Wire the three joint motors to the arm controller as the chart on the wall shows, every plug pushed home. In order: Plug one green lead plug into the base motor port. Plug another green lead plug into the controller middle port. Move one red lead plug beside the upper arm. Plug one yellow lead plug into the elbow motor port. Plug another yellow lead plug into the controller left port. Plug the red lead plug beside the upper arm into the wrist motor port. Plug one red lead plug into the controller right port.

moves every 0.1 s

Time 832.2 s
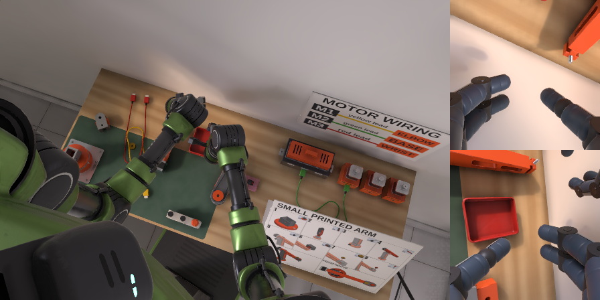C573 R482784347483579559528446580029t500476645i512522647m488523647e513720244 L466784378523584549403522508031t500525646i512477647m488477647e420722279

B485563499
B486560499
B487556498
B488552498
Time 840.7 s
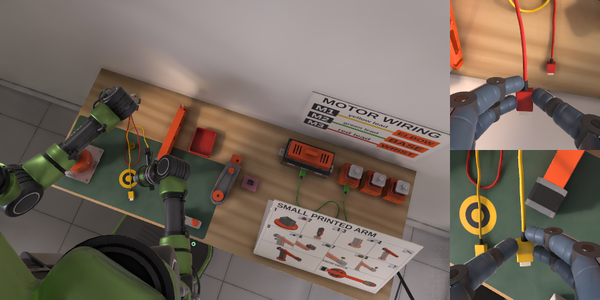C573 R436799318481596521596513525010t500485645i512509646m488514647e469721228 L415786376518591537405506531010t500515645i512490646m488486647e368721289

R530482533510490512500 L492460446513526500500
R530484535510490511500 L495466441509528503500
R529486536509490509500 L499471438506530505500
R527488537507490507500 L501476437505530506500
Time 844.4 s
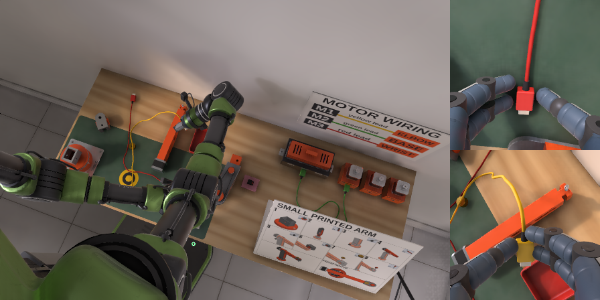C573 R462789361456588518570521568010t500485644i512509646m488514647e480708286 L467818306505600499529500596025t500522645i512480646m488479647e384721295

Li500496500m500497500
Lt500501500
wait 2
L499491499t500501500i500499500m500499500
L499481499
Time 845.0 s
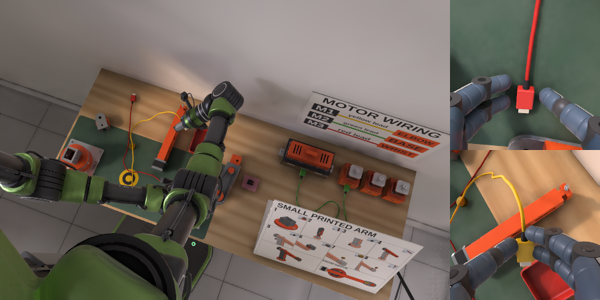C573 R462789361456588518570521568010t500485644i512509646m488514647e480708286 L467816306505600499529500596029t500524646i512477646m488477647e383721295

L499469499t500501500
L498463500499498499500
L493467500493489492500
L487476501487478485500
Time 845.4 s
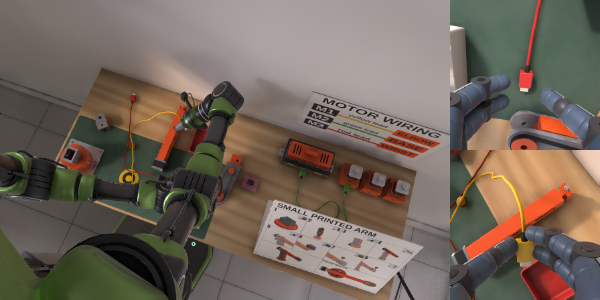C573 R462789361456588518570521568010t500485644i512509646m488514647e480708286 L466805306510599495522502597030t500524646i512477646m488477647e377722296

L481486501482468479500
L479491501479462476500
L478493500478460475500
L478494500478459475500
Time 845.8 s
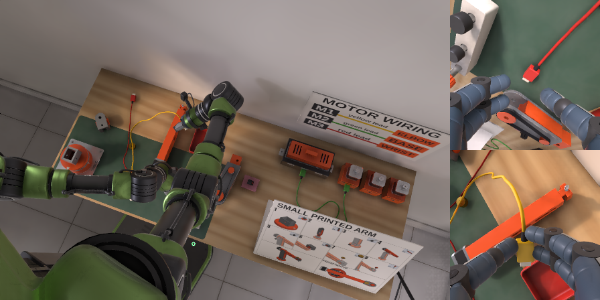C573 R462789361456588518570521568010t500485644i512509646m488514647e480708286 L460801306543589484482526595030t500524646i512477646m488477647e359721296

L478495499478458477500
L478495499477457478500
L479496499477457479500
L479496498478456480500
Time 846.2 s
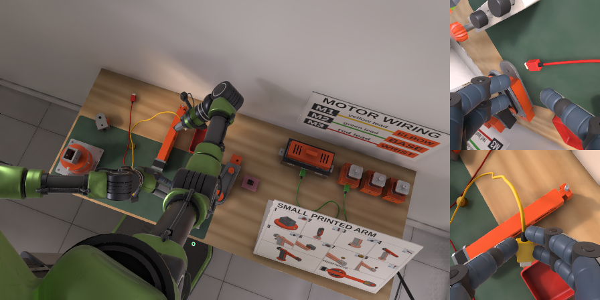C573 R462789361456588518570521568010t500485644i512509646m488514647e480708286 L453799306572569493450558565030t500524646i512477646m488477647e344717294

L480497497478456481500
L480497497478455482500
L480498498477455483500
L481498498477455483500
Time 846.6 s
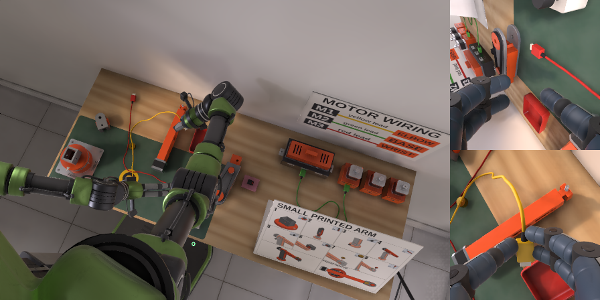C573 R462789361456588518570521568010t500485644i512509646m488514647e480708286 L446798306582553520444581516030t500524646i512477646m488477647e336714300

L481499497477455484500
L481499497476455485500
L481499497476454487500
L482499497475454487500
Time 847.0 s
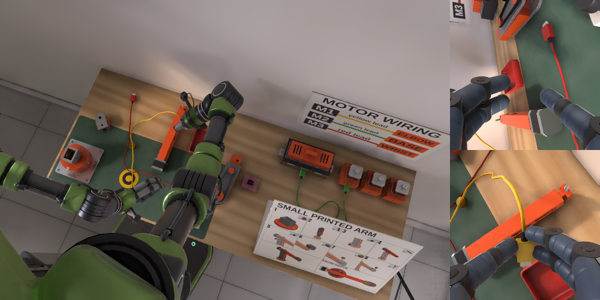C573 R462789361456588518570521568010t500485644i512509646m488514647e480708286 L440797306572549550465587465030t500524646i512477646m488477647e335712309

L483499497475454488500
L483498498475454489500
L484498498474455490500
L484498498474455490500
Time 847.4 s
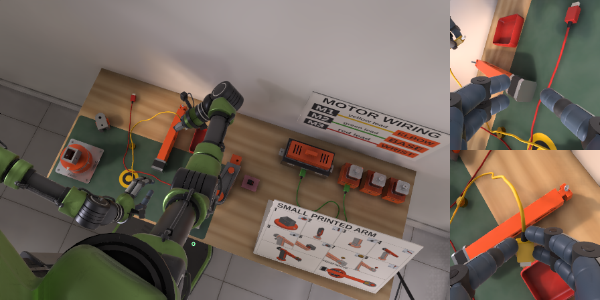C573 R462789361456588518570521568010t500485644i512509646m488514647e480708286 L434797306550557566501576435030t500524646i512477646m488477647e337713313

L483498499474455490500
L483498500473455491500
L483497500473455491500
L484497500472455492500
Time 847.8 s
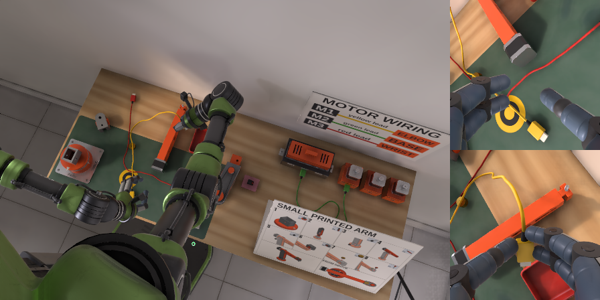C573 R462789361456588518570521568010t500485644i512509646m488514647e480708286 L427797306518576562553546429030t500524646i512477646m488477647e335712311

L483498501472456492500
L483498501471457492500
L483498501471457492500
L483497502470457493500
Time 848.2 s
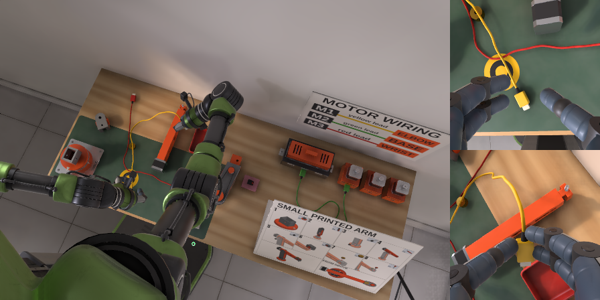C573 R462789361456588518570521568010t500485644i512509646m488514647e480708286 L420797305499594535588517457030t500524646i512477646m488477647e327709302

L483498502470458493500
L483500503471460493500
L486510502476467494500
L490521501482476495500
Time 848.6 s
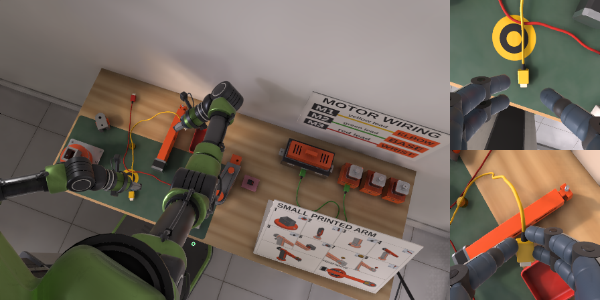C573 R462789361456588518570521568010t500485644i512509646m488514647e480708286 L415797306498600504600502494030t500524646i512477646m488477647e324706280

L494530500490486497500
L497531500
L499523500
hold
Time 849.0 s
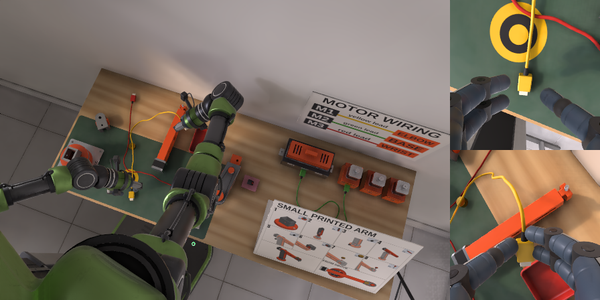C573 R462789361456588518570521568010t500485644i512509646m488514647e480708286 L414808306501600495600499506030t500524646i512477646m488477647e329708274

hold
hold
hold
L500506498t500497500i500503500m500503500
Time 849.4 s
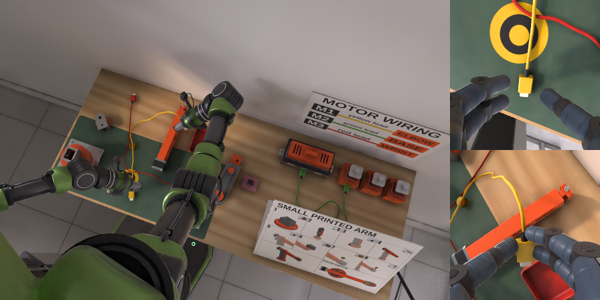C573 R462789361456588518570521568010t500485644i512509646m488514647e480708286 L414808306501600496600499506030t500524646i512477646m488477647e330708274

L501513498500501501500t500496499i500502500m500503499
L501519498t500498500i500502500m500502500
L501520498500502501500t500496499i500502499m500503499
L500517498t500500501i500501500m500501500
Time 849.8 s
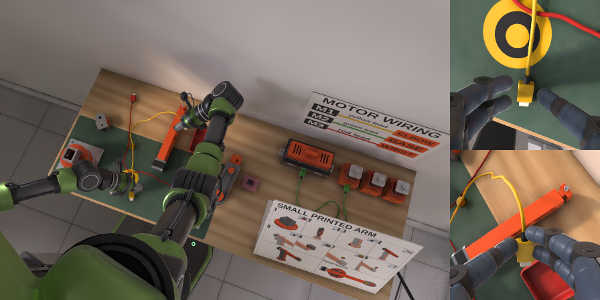C573 R462789361456588518570521568010t500485644i512509646m488514647e480708286 L414815305500600495600500505023t500520645i512479646m488480646e332710276

L500513498
L500509499t500501500m500499500
L500507498
hold
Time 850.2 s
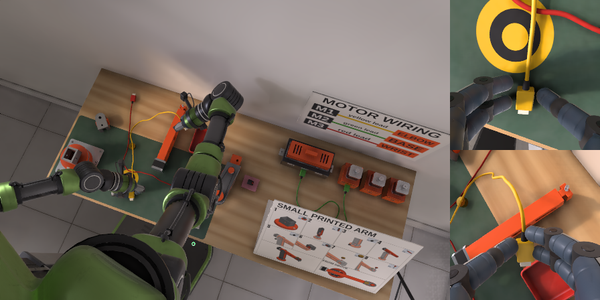C573 R462789361456588518570521568010t500485644i512509646m488514647e480708286 L414818305500600495600500504024t500521645i512479646m488480646e334711277

Lt500501500
hold
Lt500497501i500503501m500503501
Li500504501m500504501
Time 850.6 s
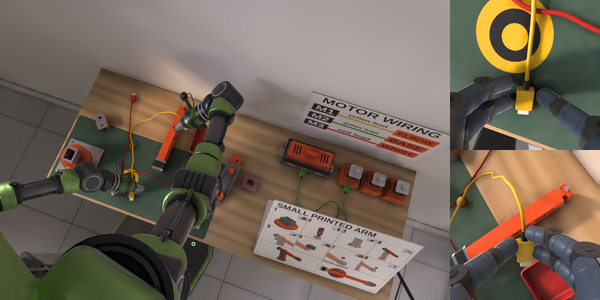C573 R462789361456588518570521568010t500485644i512509646m488514647e480708286 L414818305500600496600500504023t500520646i512479647m488480647e334711277

Lt500496500m500504500
Lt500494500i500506500m500506500
Lt500494500m500506500
Lt500495500i500506500m500506500
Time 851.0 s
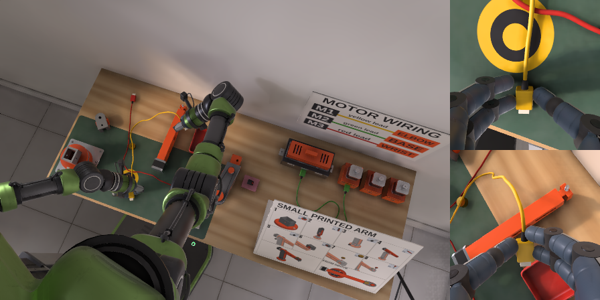C573 R462789361456588518570521568010t500485644i512509646m488514647e480708286 L414818305500600496600501504016t500516646i512481647m488485648e334711277

Lt500500499i500507499m500500499
Li500507499
Li500506500
hold
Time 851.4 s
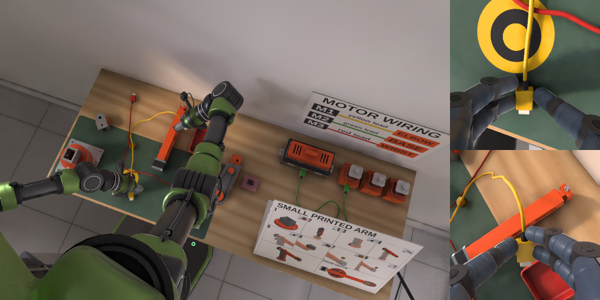C573 R462789361456588518570521568010t500485644i512509646m488514647e480708286 L414818305499600496600501504015t500517645i512485647m488484647e334711277

Li500505500
Li500506500
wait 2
Li500506499
Li500507499
hold
Lt500499500i500503499m500502500
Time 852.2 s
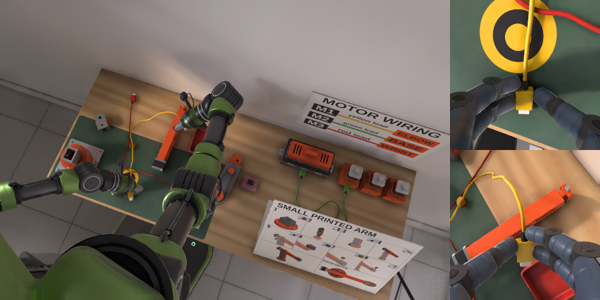C573 R461789361456588518570521568010t500485644i512509646m488514647e480708286 L413818305499600496600501505014t500517645i512487647m488484647e334711277

Lt500494498i500506498m500505498
Lt500490496i500509496m500508497
Lt500489496i500510497m500509497
Li500509497
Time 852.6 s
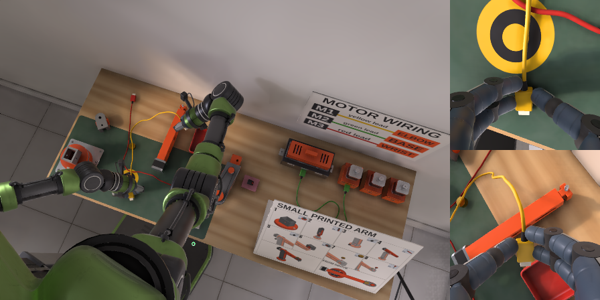C573 R462789361456588518570521568010t500485644i512509646m488514647e480708286 L414818305499600496600501504010t500514644i512489646m488485646e334711277

hold
hold
R501498500503497498500 L500492499
R502497500507493495500 L500482499
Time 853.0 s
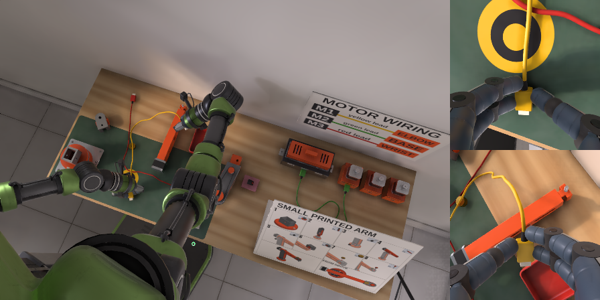C573 R462789361457588519569519569010t500485644i512509646m488514647e480708286 L414817305500600495600501504010t500514644i512489646m488485646e334711277

R502495501512489492500 L500469500
R502493500514486489500 L500462502501501500500
R502491501515485488500 L499460510508508501500
R503491501515484488500 L497462518516517503500
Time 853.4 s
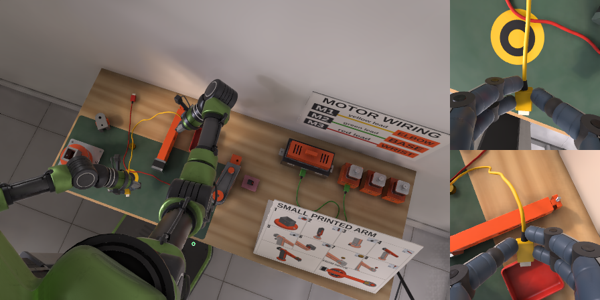C573 R463787362464589527558498582010t500485644i512509646m488514647e477711281 L414804307499600500600501499010t500514644i512489646m488485647e329708274

R504491501515483488500 L497466527522525505500
R503491502515483488500 L498469533526529507500
R503490501514482488500 L499470536527530508500
R503489501514482488500 L498471536528531509500
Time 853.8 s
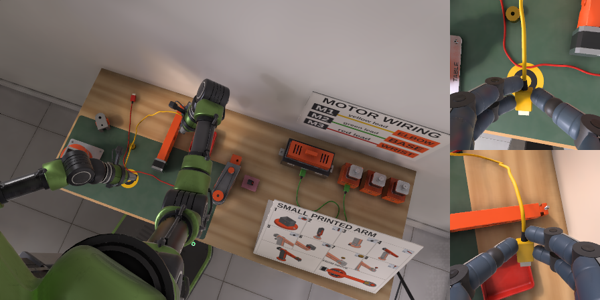C573 R464783363469588536538476589010t500485644i512509646m488514647e474714275 L413793320496595531593515467010t500514644i512489646m488485647e326706273

R503488500513482488500 L498471536527531510500
R503487500513482488500 L498471536527531511500
R503487500512482488500 L498470536526531512500
R503486500512481487500 L497470535526532513500
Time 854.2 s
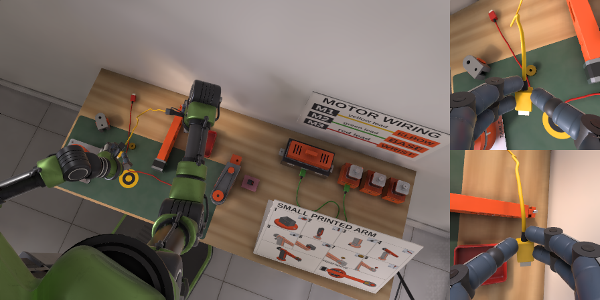C573 R465779364473586544513458590010t500485644i512509646m488514647e472716270 L412782334502580560572541444010t500514644i512489646m488485647e326705270

R503486499511481487500 L496470534525532514500
R503485499511481486500 L496470532525532515500
R503485499510481486500 L495469531524531517500
R503484499509481486500 L495469530523531518500
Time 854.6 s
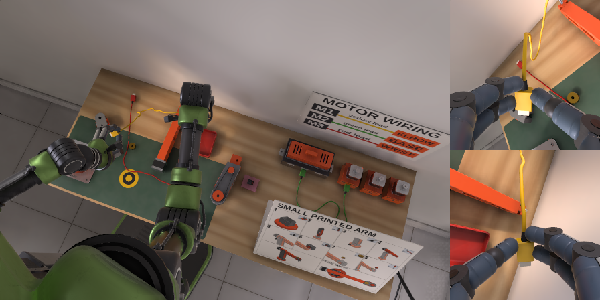C573 R467774364475584549484447583010t500485644i512509646m488514647e471718266 L410771346516561578538569438010t500514644i512490646m488485647e329703262

R504484498508481486500 L494470530522531519500
R504483497508481485500 L494472528521531521500
R504482497507481485500 L496474526520530523500
R505482496507482484500 L499476524519530524500
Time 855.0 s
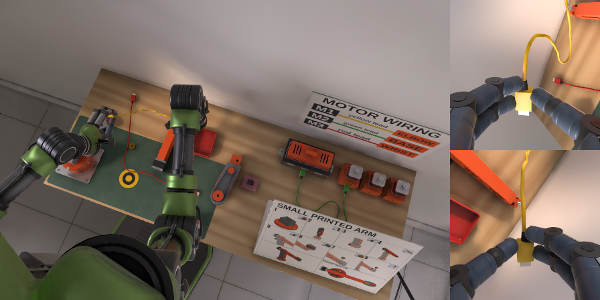C573 R468768364478583552456445571010t500485644i512509646m488514647e469719262 L409761356532548582496587451010t500514644i512490646m488485647e338703253

R506482497506482484500 L501479523517529526500
R507482496506482483500 L501481522515529527500
R508482495505482483500 L501484520513528529500
R508481494504482482500 L500486518511527530500
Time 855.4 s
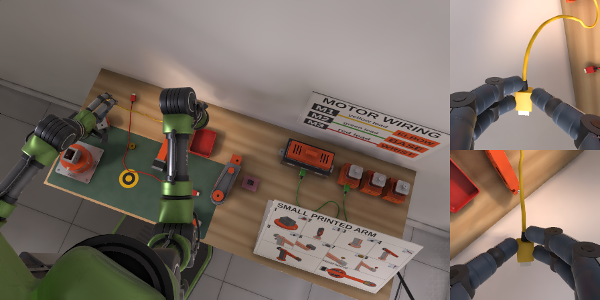C573 R471762363483583553432451554010t500485644i512509646m488514647e468720258 L409755364545547576453585476010t500514644i512490646m488485647e345706252

R509481493503482482500 L500487516509526532500
R510481493503483481500 L500487515507525533500
R511481492502484481500 L500488513505524535500
R512480492501485480500 L499488511502522536500
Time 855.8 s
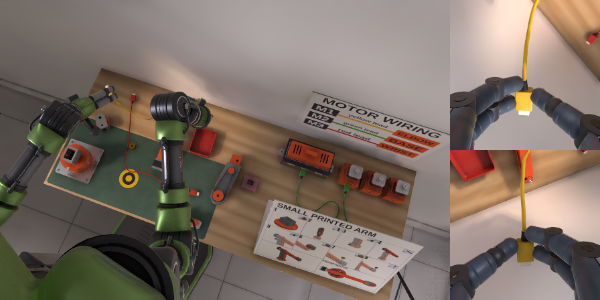C573 R474756361490584553414465538010t500485644i512509646m488514647e468721253 L409752368546558567423563498010t500514644i512490646m488485647e349711259

R513479491501485480500 L499487509499521536500
R513479490500486480500 L498487506496519536500
R512482490500488482500 L498488503495515532500
R510484492500491484500 L497490501495511527500
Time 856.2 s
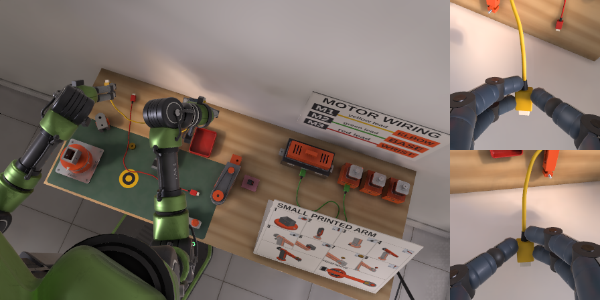C573 R480748358502585553403489521010t500485644i512509646m488514647e468721249 L408747371529579553404522519010t500514644i512490646m488485647e354716272

R506490494500494490500 L498494500496507517500
hold
hold
hold
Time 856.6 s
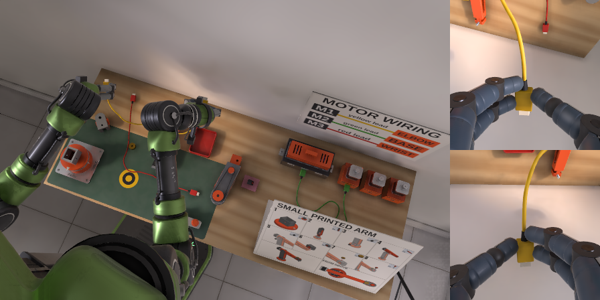C573 R481746357505584553402495517010t500485644i512509646m488514647e468721247 L407747371523584549403512523010t500514644i512490646m488485647e356718276

hold
L500499499
B501498499
B503491498
B506481496
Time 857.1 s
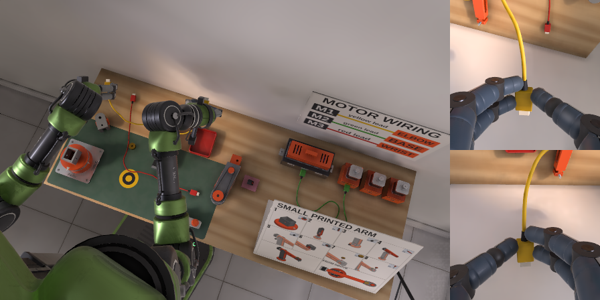C573 R483746356506584553402496518010t500485644i512509646m488514647e469721247 L409747371523584549404513523010t500514644i512490646m488485647e358718276

B510471494
B513462492
B515454490
B518447489
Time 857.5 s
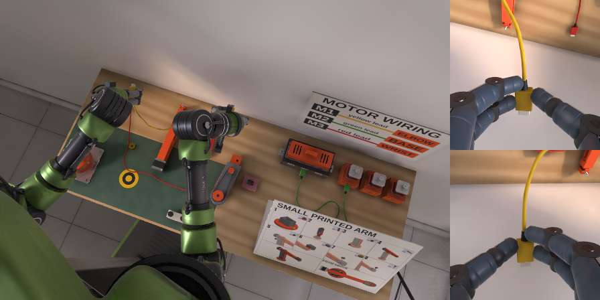C573 R504747350507584553402495520010t500485644i512509646m488514647e485721241 L431746366524584549404513526010t500514644i512490646m488485647e374718274

B520442488
B520438487
B521436486
B521435485
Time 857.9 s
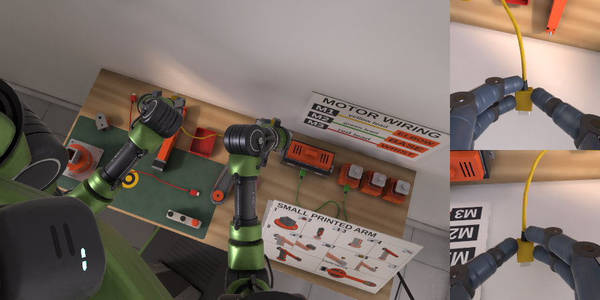C573 R535747340509584553403495524010t500485644i512509646m488514647e511721233 L463747359526584548405513530010t500514644i512490646m488485647e402718269

B521436486
B520438487
B520442487
B518448488
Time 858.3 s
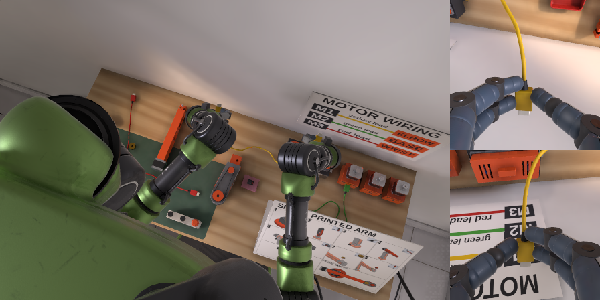C573 R566747328511584553404495528010t500485644i512509646m488514647e538721222 L495746351528584547407512533010t500514644i512490646m488485647e430718263

B515455490
R497499501 B512463492
B509472494
B506482496
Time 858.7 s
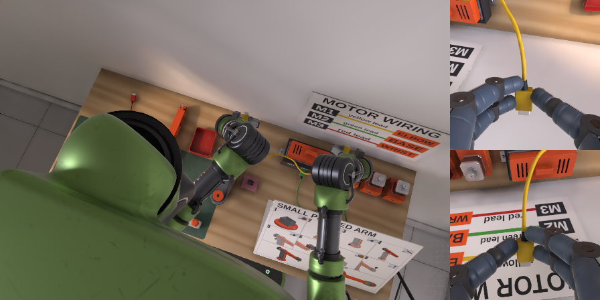C573 R583747321512584552405495530010t500485644i512509646m488514647e554721215 L512746345529584546407512535010t500514644i512490646m488485647e447718259

B503491498
hold
hold
hold
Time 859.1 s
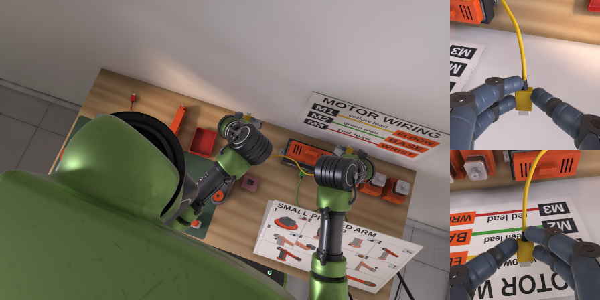C573 R584746321513584552405495530010t500485644i512509646m488514647e556721214 L512747345529584546407513536010t500514644i512490646m488485647e449718258

hold
hold
hold
hold
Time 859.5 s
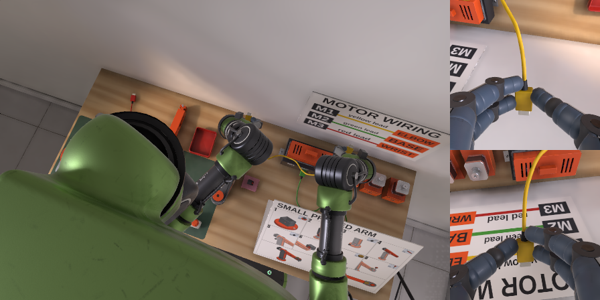C573 R584747321512584552405495530010t500485644i512509646m488514647e556721214 L513747345529584546407512536010t500514644i512490646m488485647e450718258

hold
hold
R507501499500501499500 L512505496496501501500
R516503499500501498500 L526512492492503501500
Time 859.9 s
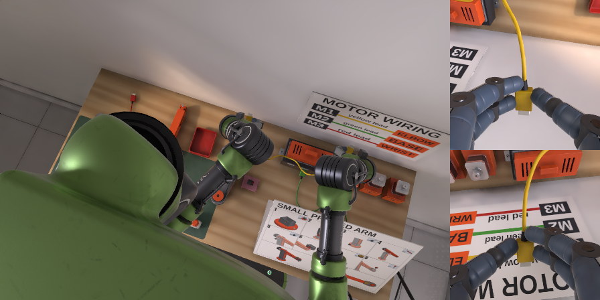C573 R584747321513584552405496530010t500485644i512509646m488514647e556721214 L514747345529584545407513536010t500514644i512490646m488485647e450718259

R527505500500502497500 L542521486488504503500
R534506500499502496500 L549529481485505504500
R538507500499502496500 L549537477484505505500
R538508499499502495500 L544545474484505505500
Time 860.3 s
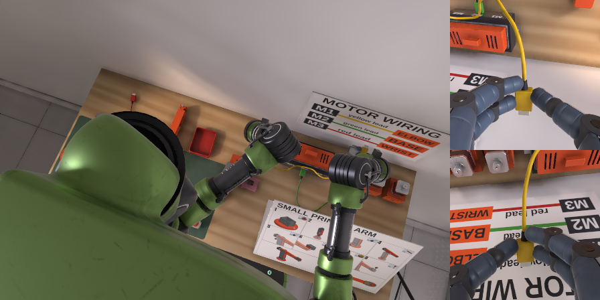C573 R597749322518584551406500533010t500485644i512509646m488514647e557721216 L531759338527592527409515538010t500514644i512490646m488485647e460721269

R537510496499502495500 L536551473486504505500
R535512493499502495500 L530554472487503505500
R532516489499501496500 L526556471489502506500
R529519486499501496500 L523557471489502506500
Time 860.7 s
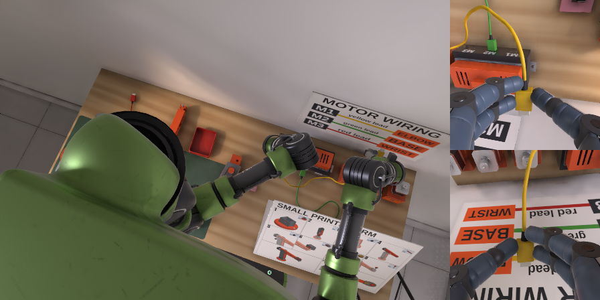C573 R610754320523584549406506534010t500485644i512509646m488514647e558721216 L543778329521597512409515539010t500514644i512490646m488485647e469722275

R523524482499501496500 L521558470490502507500
R518526479499501496500 L519558470490501507500
R513528476498501497500 L515557475492501506500
R510528475498501497500 L511555483494501504500
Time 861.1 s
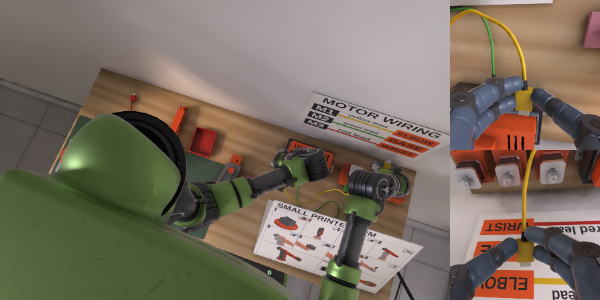C573 R616764313527584548407510535010t500485644i512509646m488514647e557721212 L549799319513599501409511539010t500514644i512490646m488485647e479721279

R507529474498501497500 L506551494496501502500
R506528475 L504543503498500501500
R504525478499501498500 L503528508
R504520482499501498500 L502513509
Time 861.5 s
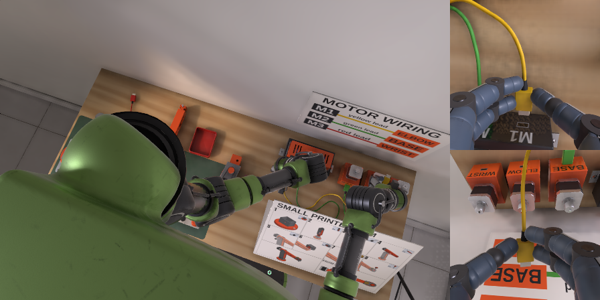C573 R619773305530584546408513536010t500485644i512509646m488514647e555722206 L551813320511599498409511539010t500514644i512490646m488485647e488719283

R502512488 L501503506
hold
hold
hold
hold
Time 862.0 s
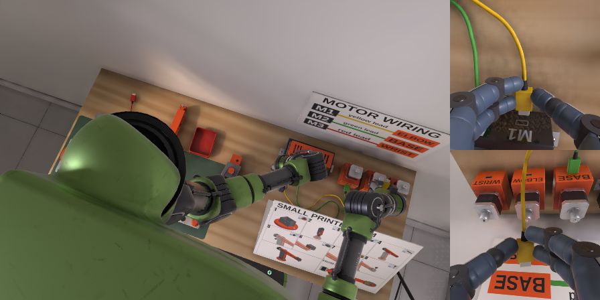C573 R620776303531584545408514536010t500485644i512509646m488514647e555722204 L551814321511599498409511539010t500514644i512490646m488485647e490719284

hold
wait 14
L501499502499501499500t500489495i500509496m500510496
L502499504t500488495i500510496m500511496
L503499506499501498500m500512496
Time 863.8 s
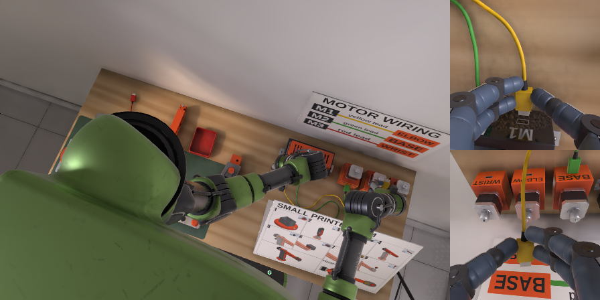C573 R620776303531584545408514536010t500485644i512509646m488514647e555722204 L552814322512599497409512540009t500514644i512490646m488485647e490719284

L503499507
L502499507
L502499507t500488495
L502499505
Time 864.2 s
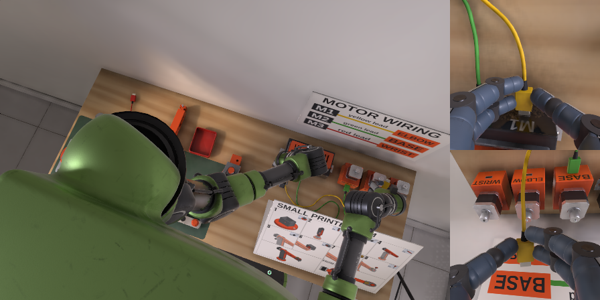C573 R620776303531584545408514536010t500485644i512509646m488514647e555722204 L553814324513599497409513540009t500514644i512490646m488485647e491719285

L502499505
hold
hold
hold
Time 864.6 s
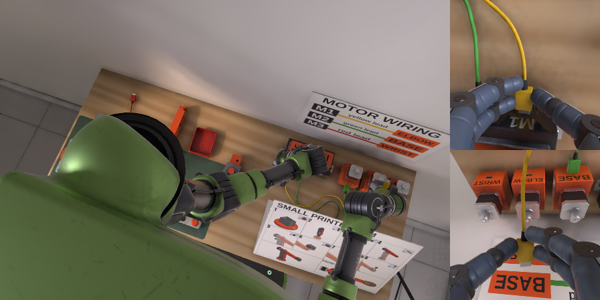C573 R620776303531584545408514536010t500485644i512509646m488514647e555722204 L553814325513599497409513540009t500514644i512490646m488485647e492718286

hold
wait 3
L502499505t500485493i500513494m500514494
L503499507t500484493m500515494
L504498510i500514494
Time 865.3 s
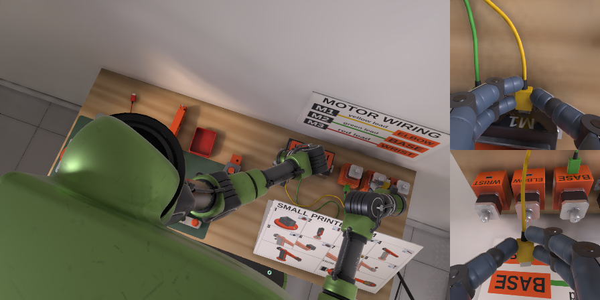C573 R620776303531584545408514536010t500485644i512509646m488514647e555722204 L553814325513599496409513540009t500513644i512490646m488485647e492718286

L504498511
L505498512501500499500
L504498511
hold
